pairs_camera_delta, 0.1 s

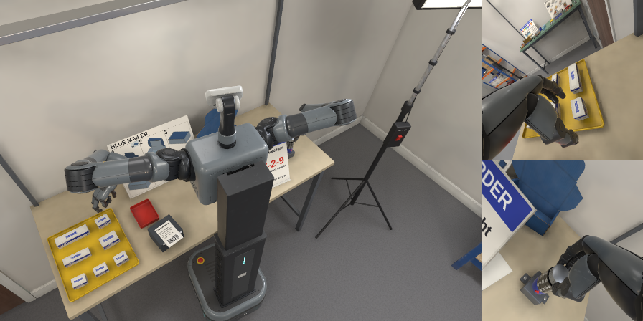R 273 -129 1802, -5 64 77, -72 -55 41, 29, tips 15 20 124, 25 66 125, 6 65 125, -13 42 57. L -614 188 1494, -5 65 76, 57 -61 55, 71, tips 17 -3 124, 27 -90 125, 6 -90 125, -13 -40 67. Base. Camera 2290, 5 -64 -76

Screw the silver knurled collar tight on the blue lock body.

R: position x=+0 y=+1 z=-2 rotation rx=-0.3 ry=+3.2 rz=+3.8 grip=-15 thumb thumb_x=+5 thumb_y=+21 thumb_z=-5 index index_x=-1 index_y=-12 index_z=-3 middle middle_x=+0 middle_y=-9 middle_z=-4 ring ring_x=+0 ring_y=-1 ring_z=+0 | L: position x=+0 y=+0 z=+0 rotation rx=+0.1 ry=+0.0 rz=+0.0 grip=+1 thumb thumb_x=+0 thumb_y=-1 thumb_z=+0 index index_x=+0 index_y=+0 index_z=+0 middle middle_x=+0 middle_y=+0 middle_z=+0 ring ring_x=+0 ring_y=+0 ring_z=+0 | base forward=+0 left=+0 turn_left=+0.0
